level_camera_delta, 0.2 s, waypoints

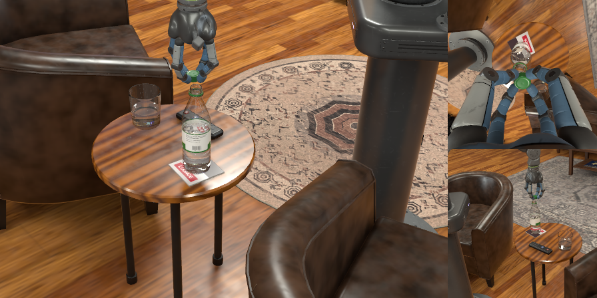R -53 683 1256, 0 100 1, -80 0 60, 26, tips 0 -19 146, 19 0 145, 0 22 146, -22 1 146. Camera 1433, 1 57 82, 100 -2 0

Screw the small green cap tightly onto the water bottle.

R506511496500497500485t500513493i483501491m498480490r519500491
